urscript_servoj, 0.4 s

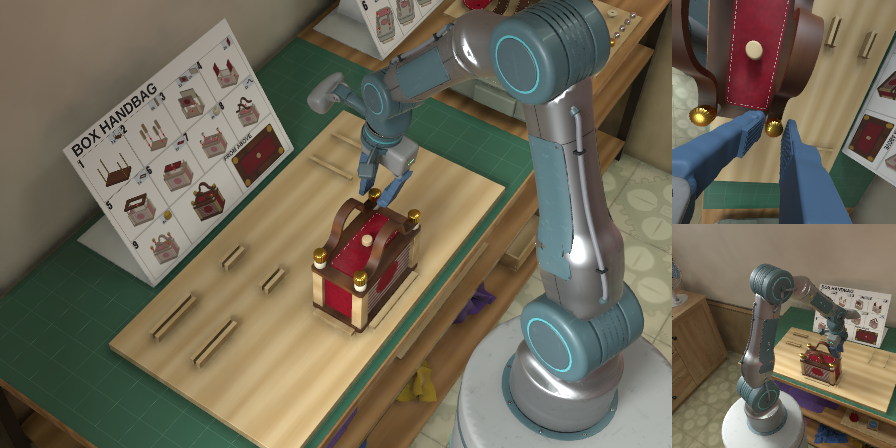R joints 9 16 124 4 31 71, 489 -68 171, 16 1 -99, 98 12 16, 25. Torso joints 176. Camera -260 774 1404, 45 -46 -76, -71 -70 0
servoj([0.1648, 0.2846, 2.1575, 0.0647, 0.5424, 1.2372])
rq_move(183)
set_torso([0.176])

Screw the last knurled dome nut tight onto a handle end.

servoj([0.2097, 0.3169, 2.1045, 0.2360, 0.6792, 0.1467])
